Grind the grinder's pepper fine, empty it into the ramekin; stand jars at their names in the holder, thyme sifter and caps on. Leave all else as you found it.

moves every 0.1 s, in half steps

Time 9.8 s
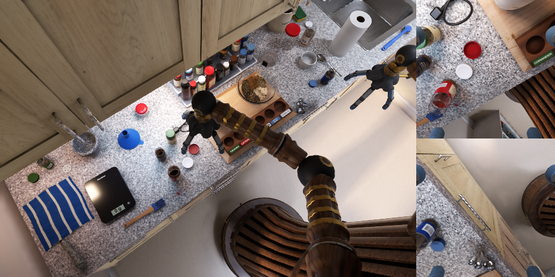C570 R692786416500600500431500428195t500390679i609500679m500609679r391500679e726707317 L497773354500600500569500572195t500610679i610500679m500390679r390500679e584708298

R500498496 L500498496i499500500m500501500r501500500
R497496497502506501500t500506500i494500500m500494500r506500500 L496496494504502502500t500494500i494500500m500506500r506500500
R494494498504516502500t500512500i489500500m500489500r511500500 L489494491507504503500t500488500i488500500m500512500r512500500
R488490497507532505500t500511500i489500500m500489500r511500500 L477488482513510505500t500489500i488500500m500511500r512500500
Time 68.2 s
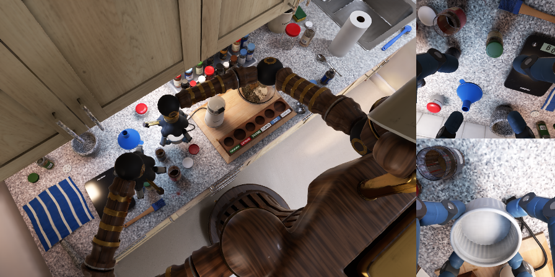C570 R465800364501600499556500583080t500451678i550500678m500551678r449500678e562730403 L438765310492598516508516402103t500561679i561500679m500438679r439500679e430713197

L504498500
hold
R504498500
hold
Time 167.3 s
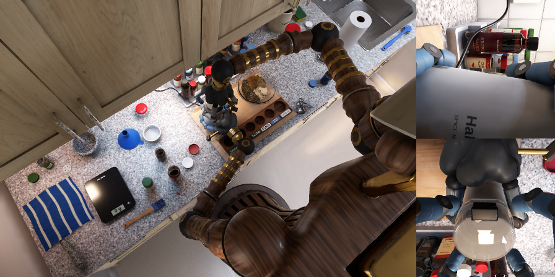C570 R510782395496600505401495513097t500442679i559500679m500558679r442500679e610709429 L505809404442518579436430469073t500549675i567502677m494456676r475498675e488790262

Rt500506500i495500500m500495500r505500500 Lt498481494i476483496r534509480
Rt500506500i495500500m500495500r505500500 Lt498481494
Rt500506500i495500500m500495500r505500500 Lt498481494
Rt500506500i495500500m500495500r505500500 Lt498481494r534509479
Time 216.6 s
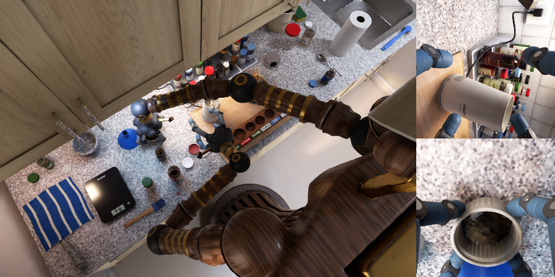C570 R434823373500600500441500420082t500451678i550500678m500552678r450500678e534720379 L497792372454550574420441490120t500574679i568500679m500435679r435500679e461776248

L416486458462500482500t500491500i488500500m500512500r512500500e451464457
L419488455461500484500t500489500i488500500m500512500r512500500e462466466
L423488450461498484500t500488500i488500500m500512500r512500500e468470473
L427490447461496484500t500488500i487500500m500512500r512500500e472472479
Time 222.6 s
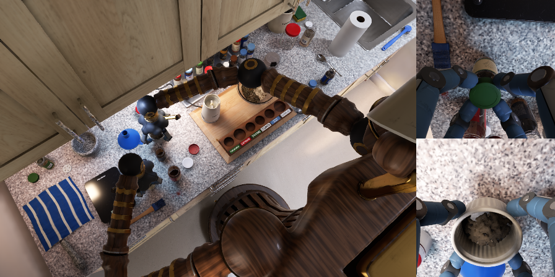C570 R444811370499600501441500420082t500451678i550500678m500553678r450500678e543716392 L436800309500600500401500515036t500528678i528501678m500472678r473500678e436736205

R571458482e542480550 L518484494498504499500i472498484r526502485
R572458483499502497500e541482546 L524484490497508497500
R573458481e541484541 L528488490495510496500
R572458483e542484540 L533490490493510495500
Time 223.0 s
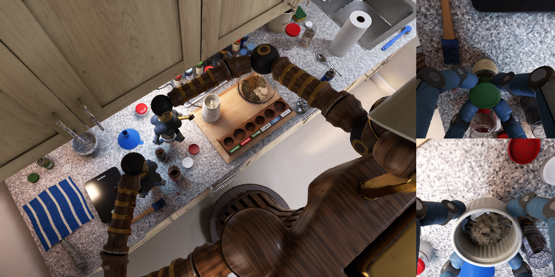C570 R459803367499600501440500420082t500451678i550500678m500553678r450500678e554711404 L441797307503600497402503521036t500528678i528500678m500472678r473500678e435734205

R572460485e541484537 L537490490493510495500e483474510
R573464488e542486535 L537490490496510494500e476456510
R575464493e544484534 L534488491496512494500e478462510
R576466495498498499500t500514495i478501492m499477492r522503493e547486533 L536490492496512494500
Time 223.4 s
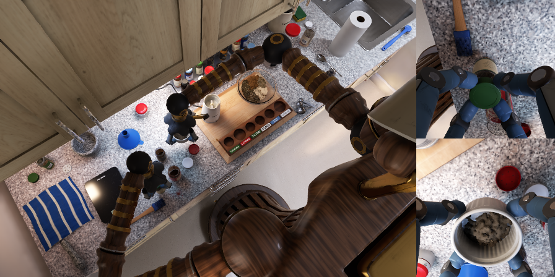C570 R475795365499600501440500420082t500451678i550500678m500553678r450500678e564708413 L449795305506600493405508529036t500528678i528500678m500472678r473500678e431727206

R576466495e548486531 L538490492495512496500
R575466497e547484529 L537490494495512496500
R576466500499498497500 L538490497496512494500
R576468504 L538490499496514494500
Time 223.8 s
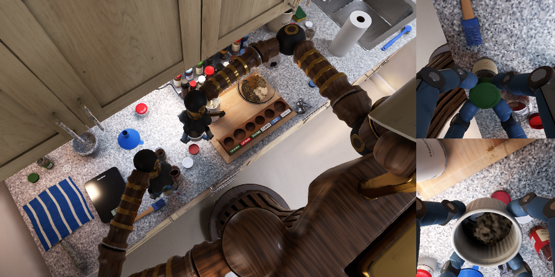C570 R491788364499600500441500419082t500451678i550501678m500553678r450501678e576704420 L456794304509599490408512537036t500528678i528500678m500472678r473500678e430727208

R575472508499498497500 L538492499496514494500e482478527
R576474511499498497500 L537492500495514496500e471458531
R578474516499498497500 L538492503497514497500e477468534
R578476520498496499500 L539492506498514495500
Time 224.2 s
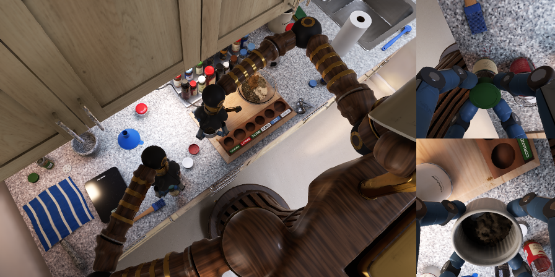C570 R507783368500600500442500418082t500451678i550501678m500553678r450501678e590701426 L464792304511598486413516547036t500528678i528500678m500472678r473500678e425721214

R578480522 L538494508498514495500
R574482525501498498500e570480519 L537494509498514495500
R574484530501496498500e572478515 L537494511500516496500
R573486533e578486511 L535494515500516496500m501527486r526502485
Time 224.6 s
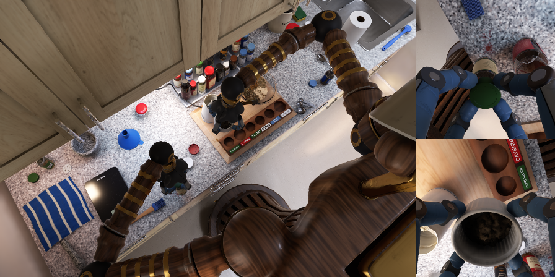C570 R523779373499600500445500417082t500451678i550501678m500553678r450501678e607697430 L472791306512598484420520556036t500528678i528500678m500472678r473500678e424721220

R571490537499496497500e583490509 L535494515499514497500
R572492541499494497500e584482507 L536494518501516498500
R571494543 L535494519502516496500
R568496544500496500500 L533494520502514496500
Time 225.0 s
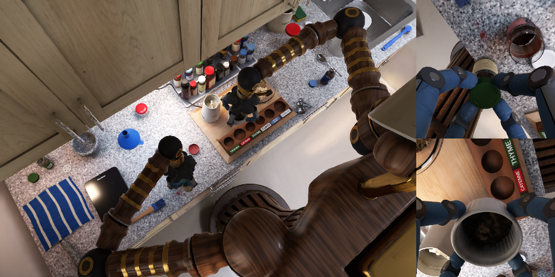C570 R538778383500600500447500415082t500451678i550501678m500553678r450501678e626694432 L479790310513598483427521565036t500528678i528500678m500472678r473500678e422723229

R563496546500496500500 L531494520501514498500
R563500546501496498500e577486492 L531496520501516498500
R561500550501494498500e581484489 L530496521503516499500
R561502552e576486485 L529496523503516499500
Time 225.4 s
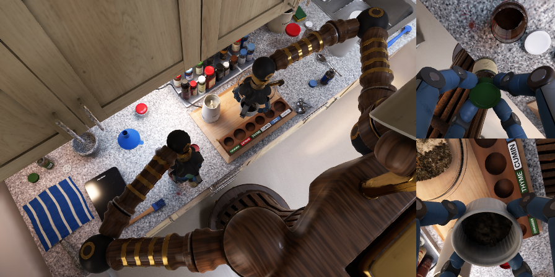C570 R551778394500600500451500413082t500451678i550501678m500553678r450501678e645692430 L485789315511598482436521574036t500528678i528500678m500472678r473500678e421723239

R561504552500496500500e573486481 L527496523503516499500
R559506551500496500500t500514496i478499493r522503493 L527494523503514499500
R556504552502496501500 L527492524503514499500
R556506552503496499500 L527494524503516499500
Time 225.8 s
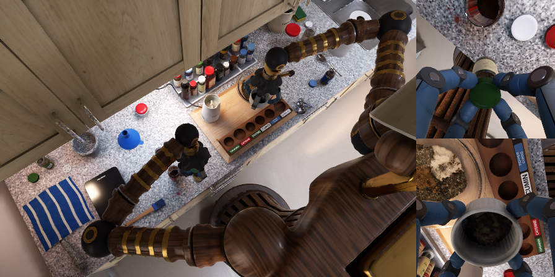C570 R564780405500600500453500411082t500451678i550500678m500553678r450501678e662690425 L491789321510598482445520581036t500528678i528500678m500472678r473500678e421724249

R557508555501496498500 L527494523504516500500
R555510554500496500500e554490475 L526494522504514500500m502527485
R553510553500496500500e547488477 L526494522504514500500
R553508555503496499500 L527494523503514499500
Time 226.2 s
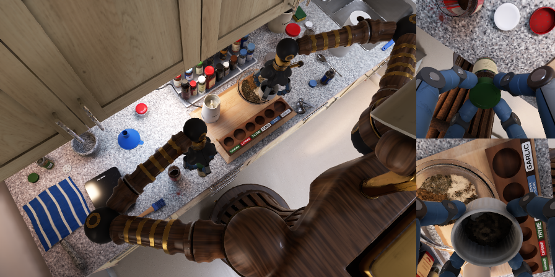C570 R574783416500600499456499410082t500451678i550500678m500553678r450501678e675688419 L496788326508598484453518587036t500528678i528500678m500472678r473500678e422724259

R553510553503494499500 L527494524503516499500
R555512554 L525494524504516500500
R553510553500496500500 L523494523504514500500
R552512552500496500500e530500480 L526494522504514500500
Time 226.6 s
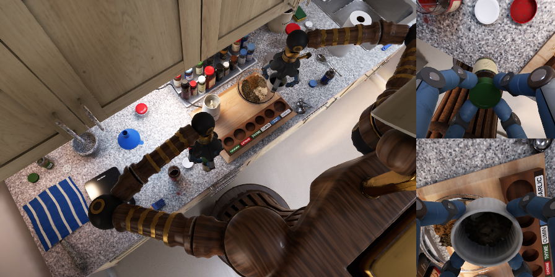C570 R587786430500600499460499408082t500451678i550500678m500553678r450501678e685687413 L502787332507599485465516592036t500528678i528500678m500472678r473500678e423723268

R551514554502496501500e528498481 L526492520504514500500
R553514555502496501500e525498482 L524492519504514500500
R553514553503496499500 L524492521504514500500
R553514553501496498500 L526494522504514500500
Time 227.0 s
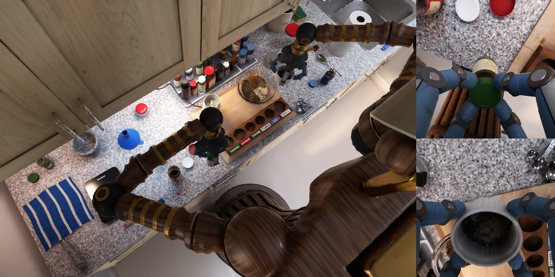C570 R599790443500600500463500407082t500451678i550500678m500553678r450501678e692687409 L508785338505599487475513596036t500528678i528500678m500472678r473500678e425723278

R552516552 L526494522504512500500
R553518553502498501500 L524494519504512500500
R552520552502496501500e510508491 L524492519504514500500
R550522552503496499500e501508498 L526492520504514500500
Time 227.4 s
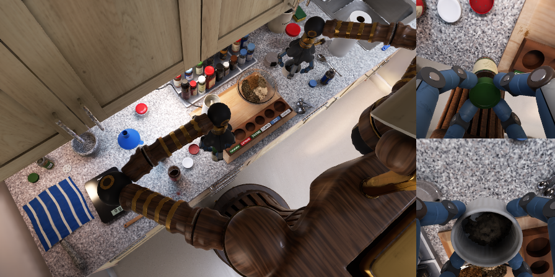C570 R609794454500600499465499406082t500451678i550500678m500553678r450501678e695689405 L513784342504599489484511598036t500528678i528500678m500472678r473500678e428722286

R550522552503496499500e501514498 L526494522504512500500
R549526549e501518498 L526494522504512500500
R548528551500498500500e497520501 L526494520504514500500
R543524547e495522502 L525494517504512500500
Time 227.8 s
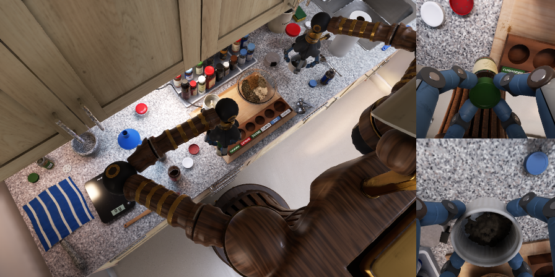C570 R621802467500600499468499405082t500451678i550500678m500553678r450501678e696693405 L519783348503600492495508600036t500528678i528500678m500472678r473500678e431721294

R526514526503498499500e494514504 L515496511504506502500
L504498502502502501500
hold
hold
